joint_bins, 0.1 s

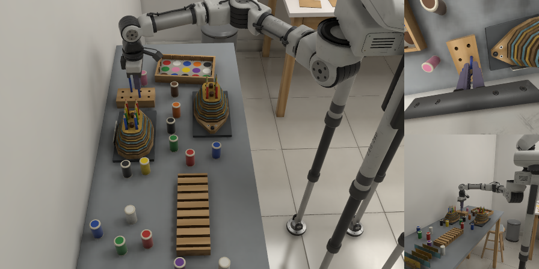R joints 58 91 -94 72 92 -86 14, 818 -235 94, 1 0 -100, 1 100 0, 6. Torso joints 656. Base. Camera 642 919 1032, -3 -69 -72, -100 4 0

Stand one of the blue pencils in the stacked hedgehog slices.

128 128 128 128 128 128 128 8 128 128 128 128
